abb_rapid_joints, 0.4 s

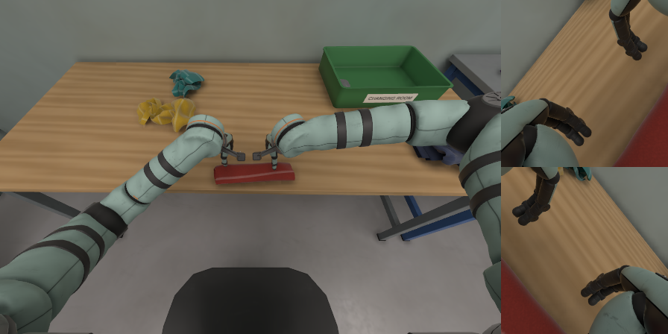R joints 87 46 -89 110 69 -80 111, 501 -67 53, -7 -1 -100, 99 13 -7, 68, tips 12 -1 105, 18 80 106, 3 80 106. L joints 45 25 -36 110 59 -117 85, 500 72 55, -6 1 -100, -99 13 6, 44, tips 13 -11 104, 18 -68 105, 3 -68 106. Torso joints 222. Base. Head 0 48. Camera 149 0 532, 55 0 -84, 0 -100 0
T_ROB_R: MoveAbsJ [86.7,46.3,-88.9,109.9,68.7,-79.9,110.7], vmax, fine, tool0;
T_ROB_R: g_MoveTo 68.1;
T_ROB_R: Set_thumb [12.4,-0.7,105.1];
T_ROB_R: Set_index [18.1,80.2,105.7];
T_ROB_R: Set_middle [3.4,79.7,105.8];
T_ROB_L: MoveAbsJ [45.1,24.6,-36.2,109.9,59.1,-117.2,85.4], vmax, fine, tool0;
T_ROB_L: g_MoveTo 44.1;
T_ROB_L: Set_thumb [12.9,-10.9,104.4];
T_ROB_L: Set_index [17.9,-67.7,105.1];
T_ROB_L: Set_middle [3.5,-67.6,105.5];
Set_torso [222.0];
Set_base [0.0,0.0,0.0];
Set_head [0.0,48.1];

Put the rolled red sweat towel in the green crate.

T_ROB_R: MoveAbsJ [88.3,43.1,-88.8,111.9,68.3,-87.0,121.0], vmax, fine, tool0;
T_ROB_R: g_MoveTo 78.0;
T_ROB_R: Set_thumb [12.5,-6.1,104.8];
T_ROB_R: Set_index [17.2,84.4,105.5];
T_ROB_R: Set_middle [3.4,85.2,105.6];
T_ROB_L: MoveAbsJ [42.1,29.2,-32.9,120.1,57.7,-118.9,87.0], vmax, fine, tool0;
T_ROB_L: Set_thumb [13.0,-11.0,104.4];
T_ROB_L: Set_middle [3.6,-67.3,105.7];
Set_base [-0.1,0.0,0.0];
Set_head [-0.1,48.1];
